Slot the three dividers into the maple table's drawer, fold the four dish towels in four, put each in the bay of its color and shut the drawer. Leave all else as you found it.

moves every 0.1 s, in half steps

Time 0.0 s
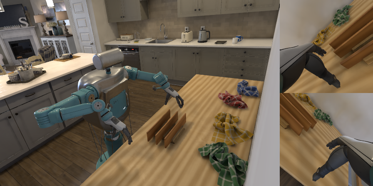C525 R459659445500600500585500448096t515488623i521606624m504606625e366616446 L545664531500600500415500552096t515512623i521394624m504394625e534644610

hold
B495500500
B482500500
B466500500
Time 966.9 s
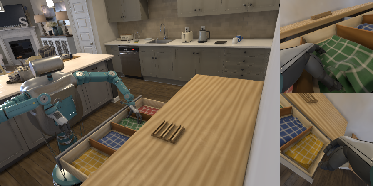C525 R372655466487599509581515443035t515522624i521572625m504572625e293609441 L464718571474588461422505562096t518518619i521391621m505382617e418640652

Lt498500500i500498500
Lt497501500
L498506500500500500500i500499500m499502502
Lt497502499i500499500
L498504502
L499500504
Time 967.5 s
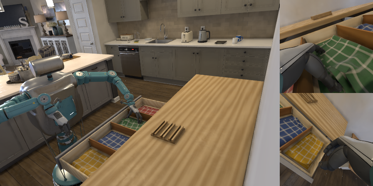C525 R372655466487599509581515443035t515522624i521572625m504572625e293609441 L464718571475588461422505562096t517521618i521388621m505382618e417640652

L501492506
L503484507
L506480509
L505476507502498500500t500503499i500494496m500498499
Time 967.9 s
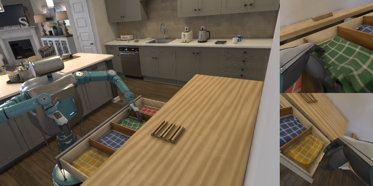C525 R372655466487599509581515443035t515522624i521572625m504572625e293609441 L464714573475589461422505562096t515521618i521388621m504384619e417639653

L505472505504496499500t497503499
L503478504504496499500
Lt499501499
Lt502501499
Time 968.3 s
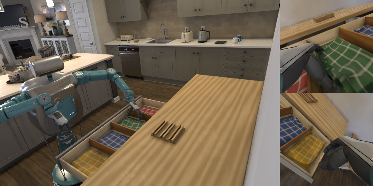C525 R372655466487599509581515443035t515522624i521572625m504572625e293609441 L465711573476589462420504560096t513524616i521382617m504381618e417635655

hold
L500496500t502494504i500505504m500506504
L500488500502500498500t501488507i500511507m500512507
L500476502501500494500i500513507m500513506
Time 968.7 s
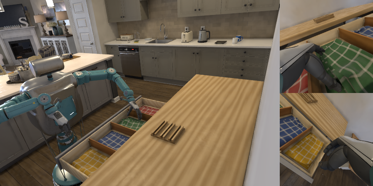C525 R372655466487599509581515443035t515522624i521572625m504572625e293609441 L465709573477590463420504560096t515517621i521389622m504389623e417635655

L501464504502500491500t500491504i500515505m500513503
L500454502502498489500t500490503i500512503m500512501
L500448502501498485500t500488502i500508501m500512501
L496450501501498484500i500509500m500513500
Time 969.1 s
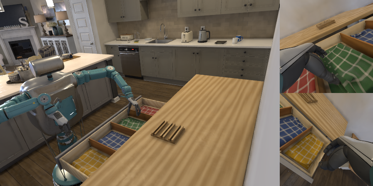C525 R372655466487599509581515443035t515522624i521572625m504572625e293609441 L465699574486592464420511559085t516504625i521404625m504405625e415630659

L491454498500496480500t500491500i500512500m500512500
L489460494497496476500t500490500i500512500m500512500
L488466490495496474500t500490500i500512500m500512500
L486470490493494473500t500490500i500511500m500510500
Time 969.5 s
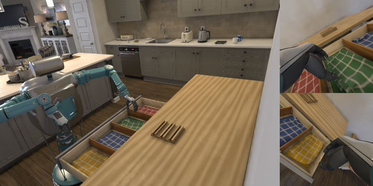C525 R372655466487599509581515443035t515522624i521572625m504572625e293609441 L464691573503592462422526556058t516493625i521419625m504420625e411628664

L484470491492494469500t500491500i500505500m500505500
L484470489492494467500t500491500i500504500m500503500
L485470487490492467500t500500499i500503500m500502500
L483468485489492465500t500496499i500507499m500503499
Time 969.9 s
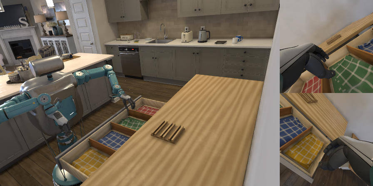C525 R372655466487599509581515443035t515522624i521572625m504572625e293609441 L461686571524587457427545551045t516485625i521424625m504425625e408629667

L481468487489494465500i500501500m501500500
L478472490490496467500t500496500i500501500m500501500
L467480498487498472500t500492500i500503500m500502500
L456488504485502474500t500499500i500498500m500499500
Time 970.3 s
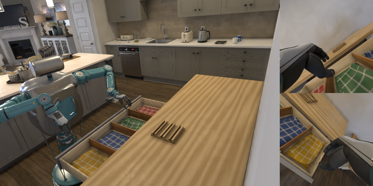C525 R372655466487599509581515443035t515522624i521572625m504572625e293609441 L456679569546573450439567543037t516479624i521428625m504427625e407630668

L444498515482506479500
L433506521479510484500
L427510524479512488500
L428514526482514489500
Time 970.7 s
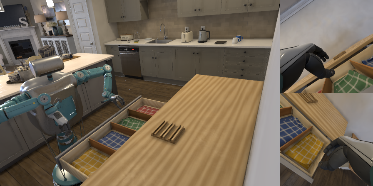C525 R372655466487599509581515443035t515522624i521572625m504572625e293609441 L441679573550559437450579535042t515481624i521425625m504425625e403629671

L428516530484512491500
L433516533487510494500
L439516534493506495500
L444518535498502498500
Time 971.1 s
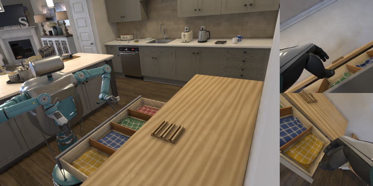C525 R372655466487599509581515443035t515522624i521572625m504572625e293609441 L427682580549552430456584531042t515481624i521425625m504425625e401629673

L446520535
L449520532
L454526523
L458530512
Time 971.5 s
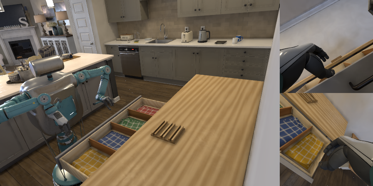C525 R372655466487599509581515443035t515522624i521572625m504572625e293609441 L417687586549552430456584531042t515481624i521425625m504425625e400630673

L463536499
L469542488
L474546481
L475546476
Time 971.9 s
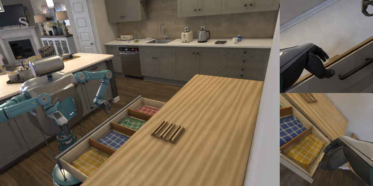C525 R372655466487599509581515443035t515522624i521572625m504572625e293609441 L410696583549552430456584531042t515481624i521425625m504425625e402640670

L477542474
L478540472500500500500
L482534469
L483526467
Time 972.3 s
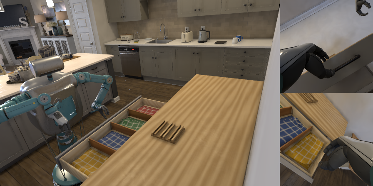C525 R372655466487599509581515443035t515522624i521572625m504572625e293609441 L406704577549551430456584531042t515481624i521425625m504425625e402652664

L485520466
L487516466
L489514465
L490514469
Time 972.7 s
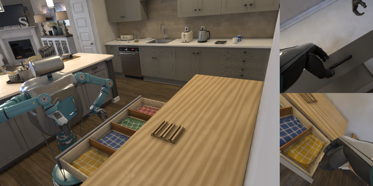C525 R372655466487599509581515443035t515522624i521572625m504572625e293609441 L403707570549552430456584531042t515481624i521425625m504425625e402660659

L492510477
L495506485
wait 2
L500500500
hold
Lt500498500i500503500m500502500
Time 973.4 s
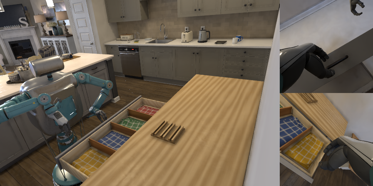C525 R372655466487599509581515443035t515522624i521572625m504572625e293609441 L402708567549552430456584531042t515481624i521425625m504425625e402663657

L502502498t500496500i500505500m500505500
L503504495502496498500
L508508490504492497500t500496500i500504500m500504500
L510512488507490497500t500499500i500501500m499500500
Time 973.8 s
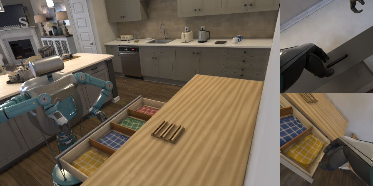C525 R372655466487599509581515443035t515522624i521572625m504572625e293609441 L404710566552552432456584531032t516477624i521430625m504430625e401664656

L513514485507488495500t500494499i500504499m500501499
L513512485505488495500t500501500i501500500m500499500
L510508488506490497500t500497500i500503500m500502500
L505506493504494497500t499501501i500499501m500501501
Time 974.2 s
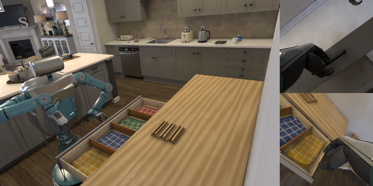C525 R372655466487599509581515443035t515522624i521572625m504572625e293609441 L406712563559553439456584532029t516475624i521432625m504430625e401669652

L502502498t500497500i500501500m500501500
L502500500500498500500t500501500i500499500
Lt500501500i500499500
hold
Lt500498500i500503500m500502500
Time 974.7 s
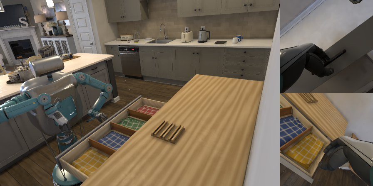C525 R372655466487599509581515443035t515522624i521572625m504572625e293609441 L406712563559553440456584531029t515475624i521431625m504431625e400669652

Lt500496500i500505500m500504500
Lt500496500i500505500m500504500
Lt500496500i500505500m500504500
Lt500496500i500505500m500504500
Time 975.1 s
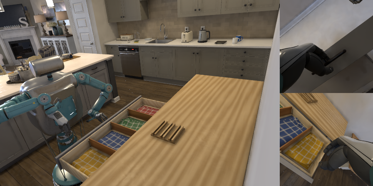C525 R372655466487599509581515443035t515522624i521572625m504572625e293609441 L406712563559553440456584531019t515471624i521437625m504436625e400669652

Li500505500m500504500
Lt500497500i500505500m500504500
Lt500496500i500506500m500504500
Li500506500m500504500
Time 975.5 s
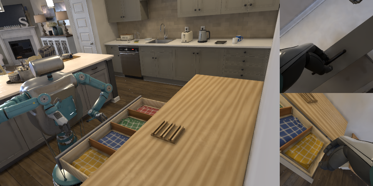C525 R372655466487599509581515443035t515522624i521572625m504572625e293609441 L406712563559553440456584531010t516466624i521443626m504441625e400669652

Lt500496500i500501499m500504500
Lt499496500i500500499m500505500
Lt499496500m500505500
Lt500496500m500505500
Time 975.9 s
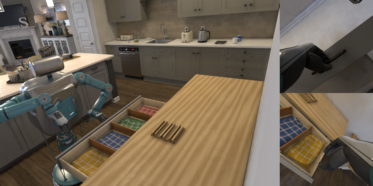C525 R372655466487599509581515443035t515522624i521572625m504572625e293609441 L406712563559553440456584531003t515462624i521443625m504446625e400669652

Lt500496500m500504500
Lt500497499i500502499m500501499
Lt501490496i499508497m500502498
Lt502483493i499512496m500505497
Lt502481492i499513495m500506497
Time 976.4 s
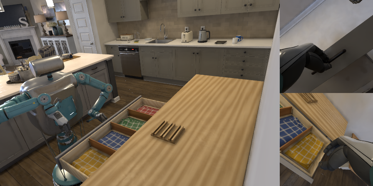C525 R372655466487599509581515443035t515522624i521572625m504572625e293609441 L407712563559554440456584531000t515459624i521444625m504448625e400669652

hold
Li499512495
hold
Li499512495
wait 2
L500496500
L506496497
L516496489
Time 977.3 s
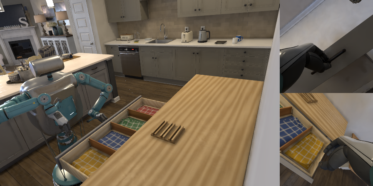C525 R372655466487599509581515443035t515522624i521572625m504572625e293609441 L407713563559554440456584531000t515458623i521447624m504451623e400669651

L527496481
L536494475
L543494469
L500500500500500500500
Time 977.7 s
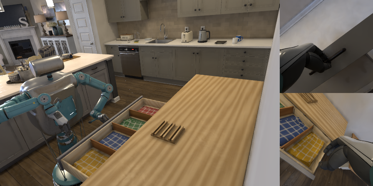C525 R372655466487599509581515443035t515522624i521572625m504572625e293609441 L413713558559553440456584531000t515458623i520449623m504452623e402669649

hold
hold
hold
Lm501503499
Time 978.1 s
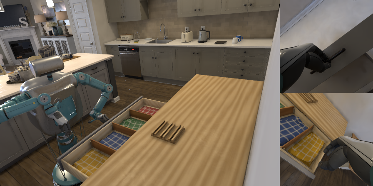C525 R372655466487599509581515443035t515522624i521572625m504572625e293609441 L411713560559554440456584531000t515456623i520447624m504451623e401670650

hold
hold
hold
L502498498
L507498495
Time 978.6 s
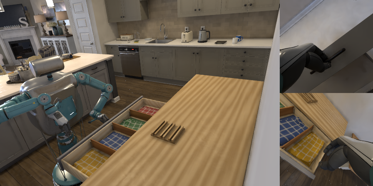C525 R372655466487599509581515443035t515522624i521572625m504572625e293609441 L411713560559554440456584531000t515456623i520448624m505451624e401670650

L518498486
L531496480
L540496474
L543494469
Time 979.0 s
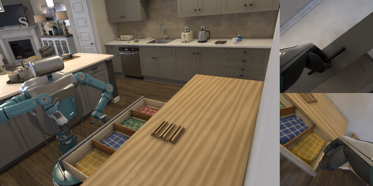C525 R372655466487599509581515443035t515522624i521572625m504572625e293609441 L418714555559553440456584531000t515457623i520449624m505452623e403670648

L545494469
L543494469
L543494469
L545494469
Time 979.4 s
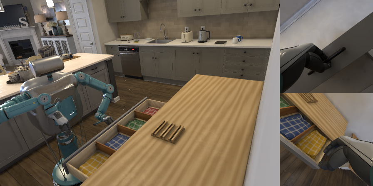C525 R372655466487599509581515443035t515522624i521572625m504572625e293609441 L426714549559553440456584531000t515457623i520449624m505452623e405670645

L545494469
L543494469
L543494469
L543494469
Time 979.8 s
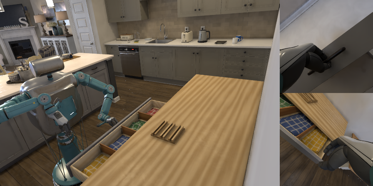C525 R372655466487599509581515443035t515522624i521572625m504572625e293609441 L435714543559553440456584531000t515457623i520449624m505452623e407670640

L543494469
L543494469
L543494469
L543494469
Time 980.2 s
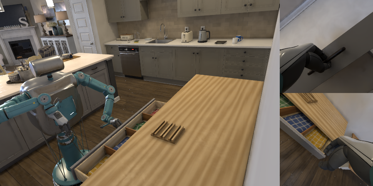C525 R372655466487599509581515443035t515522624i521572625m504572625e293609441 L444714537559553440456584531000t515457623i520449623m505452623e409671636

L543492469
L543492469
L543492469
L543494469
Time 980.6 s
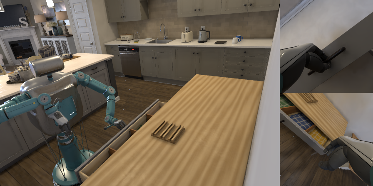C525 R372655466487599509581515443035t515522624i521572625m504572625e293609441 L452713531559553440456584531000t515457623i520449623m505452623e410671630

L543492469
L543492469
L543492469
L543492469
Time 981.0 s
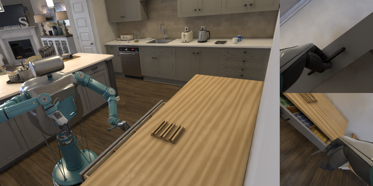C525 R372655466487599509581515443035t515522624i521572625m504572625e293609441 L461713524559553440456584531000t515457623i520449623m505452623e412672623

L543492469
L543492469
L543492469
L541492470
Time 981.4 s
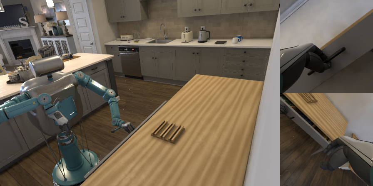C525 R372655466487599509581515443035t515522624i521572625m504572625e293609441 L469713519559553439456584531000t515457623i520449623m505452623e413672615

L534492475
L523492483
L512492490
hold
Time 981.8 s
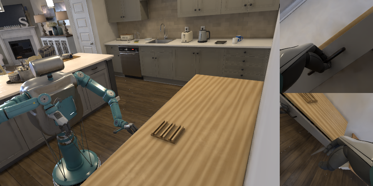C525 R372655466487599509581515443035t515522624i521572625m504572625e293609441 L474713515559553440456584531000t515458623i520449623m505452623e413671610

L502492498
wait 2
L504492497
L507492495
L509492492
L511492492
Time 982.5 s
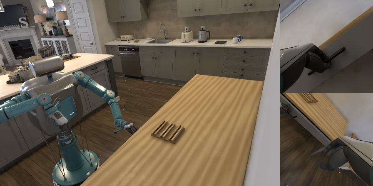C525 R372655466487599509581515443035t515522624i521572625m504572625e293609441 L475713515559553440456584531000t515458623i520449623m505452623e413671608

L511492492
L511492492
L511492492
L511492492
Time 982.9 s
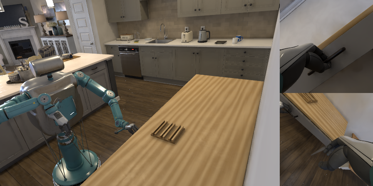C525 R372655466487599509581515443035t515522624i521572625m504572625e293609441 L477713514559553440456584531000t515458623i520449623m505452623e413671606

L511492492
L511492492
L511492492
L511492492
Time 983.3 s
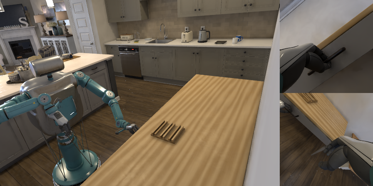C525 R372655466487599509581515443035t515522624i521572625m504572625e293609441 L478713512559553440456584531000t515458623i520449623m505452623e413671603

L511492492
L511492492
L511492492
L511492492
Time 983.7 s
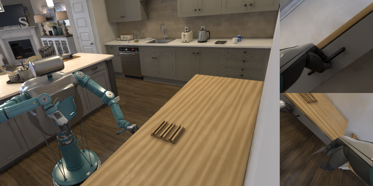C525 R372655466487599509581515443035t515522624i521572625m504572625e293609441 L480713511559553440456584531000t515458623i520449623m505452623e412670601

L510492490
L512492490
L511492492t503483493
L511492492
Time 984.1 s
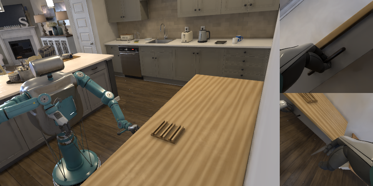C525 R372655466487599509581515443035t515522624i521572625m504572625e293609441 L482713509559553440456584531000t515458623i520449623m505452623e412670597

L511492492
L511492492
L510492490
L510492490
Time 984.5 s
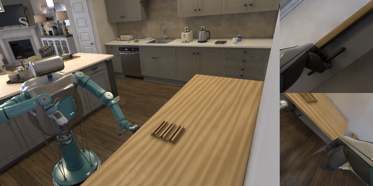C525 R372655466487599509581515443035t515522624i521572625m504572625e293609441 L484713508559553440456584531000t515458623i520449623m505452623e411669594

L511492492
L500500500500500500500
hold
hold
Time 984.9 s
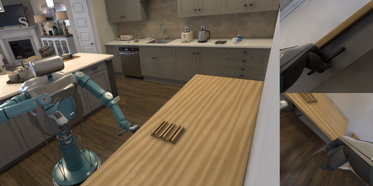C525 R372655466487599509581515443035t515522624i521572625m504572625e293609441 L484713508560552439457585531000t515458623i520449623m505453623e411670593

hold
hold
hold
L500500500500500500500
hold
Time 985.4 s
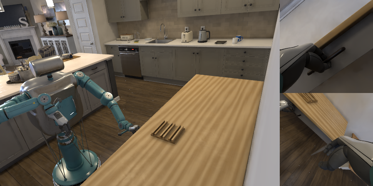C525 R372655466487599509581515443035t515522624i521572625m504572625e293609441 L484714508560552439457585531000t515457623i520449623m505452623e411670593

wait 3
L500498500t502489496i500504498m500498500
Lt501503500i500493501m500492501
Lt500518501i500487501m499480502
Lt500521502i500483502
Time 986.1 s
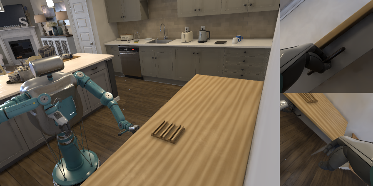C525 R372655466487599509581515443035t515522624i521572625m504572625e293609441 L483713508560552439457585531000t516461623i521444624m505449622e411670594

Lt499519501i501483502m499481503
L506496497500500502500t500508500i501485501m500482503
Lt500502500i501485502m500480504
L509492496i501484502m499476504
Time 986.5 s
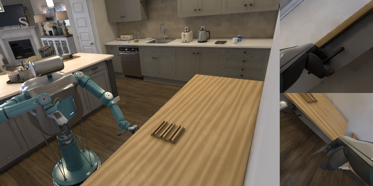C525 R372655466487599509581515443035t515522624i521572625m504572625e293609441 L482714509559553439456584531026t515478624i521435624m505440621e411670595

Li501485502m499475504
Li501485502m499475504
L511488494i501485502m499476504
L511488496i501485502m499476504
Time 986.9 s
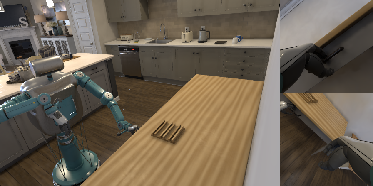C525 R372655466488599509581515443035t515522624i521572625m504572625e293609441 L482715509559553439456584531030t515478624i521431624m504434622e411670596

L509488496m499476504
L509488496m499477504
L509490496m499478504
L509490496i500489501
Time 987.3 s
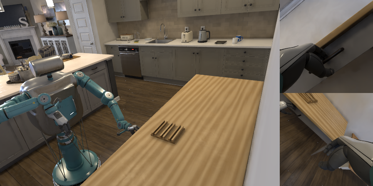C525 R372655466488599509581515443035t515522624i521572625m504572625e293609441 L481714510559553439456584531035t515478624i521427625m504428624e411670597

L508490499m500479504
L506492499i500491501m500480504
L506492499i500493501
L504492499i500495501m500483503
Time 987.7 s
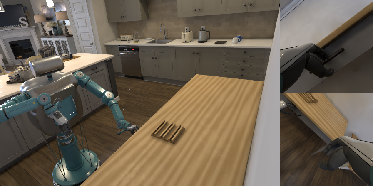C525 R372655466487599509581515443035t515522624i521572625m504572625e293609441 L480714510559553439456584531039t515478624i521423626m504425626e412670599

L500490502i500497500
L499490504i500499500m500486502
L495492507i500505499m500489501
L491494508i500508499m499493500
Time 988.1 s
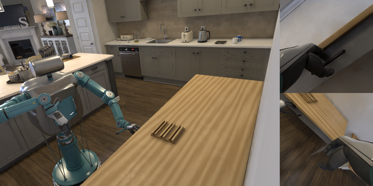C525 R372655466487599509581515443035t515522624i521572625m504572625e293609441 L479712511559553439456584531044t515478624i521421626m504417628e413670603

L488492510i500507499m499497500
L484492513m500501500
L481494516i500502500m500504499
L477494519m501511498
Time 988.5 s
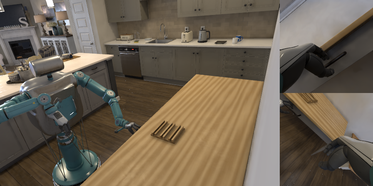C525 R372655466487599509581515443035t515522624i521572625m504572625e293609441 L476710514559553439456584531040t515478624i521428625m504417628e413670608

L474492523m500511497
L470490526m500508498
L468486533m500504499
L462486538
